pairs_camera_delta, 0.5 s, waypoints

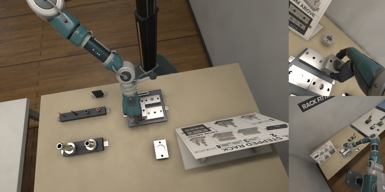R -31 76 785, 3 37 93, 16 92 -37, 50, tips 16 14 125, 24 78 125, 7 78 125, -10 42 56, -22 42 51. Base. Camera 869, -5 -37 -93

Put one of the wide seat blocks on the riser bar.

position x=+1 y=+4 z=+8 rotation rx=-0.1 ry=-0.1 rz=+0.0 grip=-14 thumb thumb_x=+4 thumb_y=+40 thumb_z=-12 index index_x=-2 index_y=-20 index_z=-5 middle middle_x=-1 middle_y=-21 middle_z=-7 ring ring_x=+0 ring_y=+1 ring_z=+0 little little_x=+0 little_y=+0 little_z=+0 | base forward=+1 left=+0 turn_left=+0.1
